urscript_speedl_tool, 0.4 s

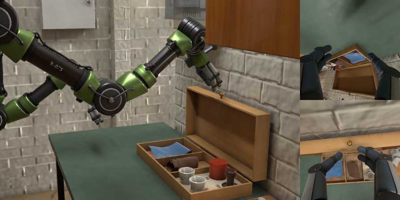R 221 261 1385, 50 85 19, 36 0 -93, 36, tips 0 -27 145, 12 26 147, -12 26 146. L -183 429 1554, 45 87 -20, 41 1 91, 89, tips 0 54 145, 12 -52 147, -12 -53 147. Base. Camera 586, 0 23 97, 100 0 0

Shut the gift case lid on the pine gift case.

speedl(in_tool([0.020, 0.001, 0.060, 0.00, 0.00, 0.00]), a=5) # right
rq_move(182) # right
set_thumb([0.000, 0.000, 0.000]) # right
set_index([0.000, 0.000, 0.000]) # right
set_middle([0.000, 0.000, 0.000]) # right
speedl(in_tool([0.000, 0.000, 0.000, 0.00, 0.00, 0.00]), a=5) # left
rq_move(73) # left
set_thumb([0.000, 0.000, 0.000]) # left
set_index([0.000, 0.000, 0.000]) # left
set_middle([0.000, 0.000, 0.000]) # left
set_base([0.000, 0.000, 0.000])
